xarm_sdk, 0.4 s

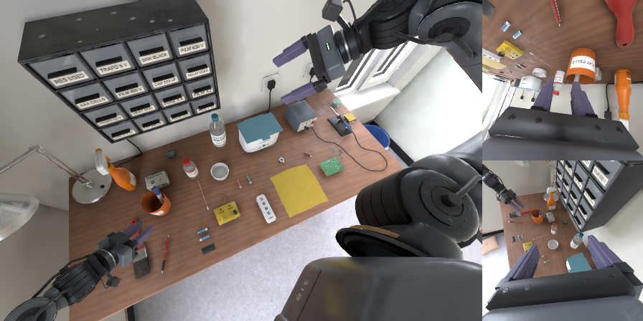R 344 -414 509, 66 42 -63, 69 -68 26, 94. L 513 80 150, 18 -71 -68, 95 29 -5, 35. Base. Camera 198 -51 808, 28 -37 -89, -80 -60 0
right.set_servo_cartesian([343.8, -413.9, 509.1, 157.1, -47.1, 62.7])
right.set_gripper_position(850)
left.set_servo_cartesian([512.6, 79.9, 150.2, -175.4, 47.0, 110.4])
left.set_gripper_position(318)
base.move(0.0, 0.0, 0.0)

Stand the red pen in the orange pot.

right.set_servo_cartesian([343.8, -413.9, 509.1, 157.1, -47.1, 62.6])
left.set_servo_cartesian([444.5, 130.9, 124.1, -175.8, 33.1, 119.2])
base.move(0.0, -0.2, 0.0)
